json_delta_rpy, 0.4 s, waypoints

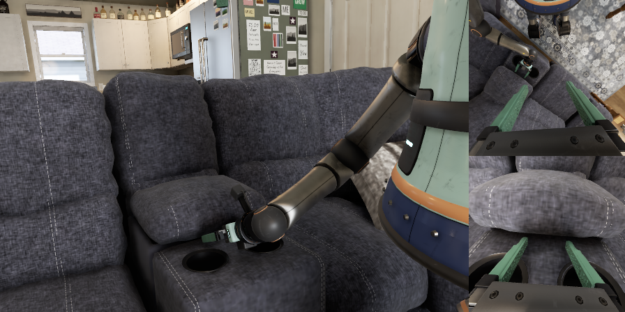R 500 -276 606, 65 -62 -43, -69 -72 0, 80. L 409 -44 1104, 0 0 -100, 0 100 0, 80. Camera 232 457 959, 29 -94 -19, -96 -28 -5

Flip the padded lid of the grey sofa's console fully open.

{"right": {"position": {"x": 9.8, "y": -10.8, "z": 6.5}, "rotation": {"roll": 0.0, "pitch": 0.0, "yaw": 0.1}}}
